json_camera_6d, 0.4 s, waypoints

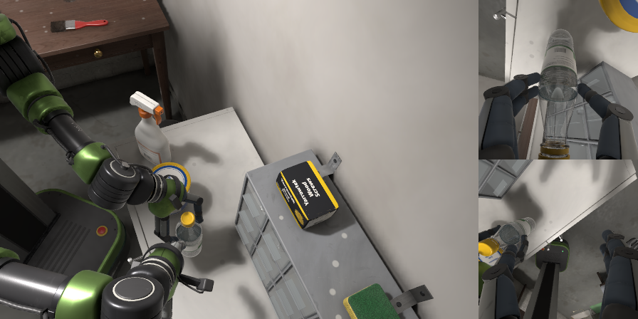R -127 235 658, -3 47 88, -16 87 -47, 126, tips 0 -75 146, 12 74 147, -12 74 147. L -122 164 817, 29 73 62, 65 -63 43, 55, tips 0 37 145, 12 -35 147, -12 -35 146. Camera 1778, 9 -50 -86
{"right": {"position": [-0.127, 0.235, 0.658], "rotation": [0.986, 0.158, -0.050, -0.163, 0.870, -0.466], "gripper": 0.126, "thumb": [0.000, -0.075, 0.146], "index": [0.012, 0.074, 0.147], "middle": [-0.012, 0.074, 0.147]}, "left": {"position": [-0.122, 0.164, 0.817], "rotation": [-0.701, -0.273, 0.659, 0.649, -0.626, 0.432], "gripper": 0.055, "thumb": [0.000, 0.037, 0.145], "index": [0.012, -0.035, 0.147], "middle": [-0.012, -0.035, 0.146]}}

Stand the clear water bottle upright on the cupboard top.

{"right": {"position": [-0.127, 0.235, 0.658], "rotation": [0.986, 0.158, -0.050, -0.163, 0.870, -0.466], "gripper": 0.126, "thumb": [0.000, -0.075, 0.146], "index": [0.012, 0.074, 0.147], "middle": [-0.012, 0.074, 0.147]}, "left": {"position": [-0.122, 0.165, 0.817], "rotation": [-0.701, -0.273, 0.659, 0.650, -0.626, 0.432], "gripper": 0.079, "thumb": [0.000, 0.052, 0.145], "index": [0.012, -0.050, 0.147], "middle": [-0.012, -0.049, 0.146]}}
